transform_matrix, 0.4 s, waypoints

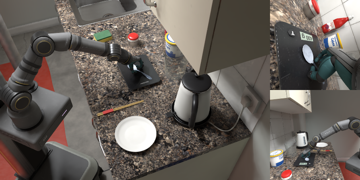R 429 450 17, 31 -9 -95, 29 96 0, 8, tips 15 25 90, 15 54 91, 5 37 62. Camera 873 -454 1055, -30 58 -76, 91 42 -4
matrix: -0.904 0.294 0.310 0.429 0.279 0.956 -0.092 0.450 -0.323 0.003 -0.946 0.017; gripper: 0.008; thumb: 0.015 0.025 0.090; index: 0.015 0.054 0.091; middle: 0.005 0.037 0.062

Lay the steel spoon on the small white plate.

matrix: -0.905 0.293 0.309 0.429 0.277 0.956 -0.094 0.449 -0.323 0.000 -0.946 0.015; gripper: 0.002; thumb: 0.014 0.029 0.090; index: 0.015 0.050 0.092; middle: 0.005 0.036 0.063
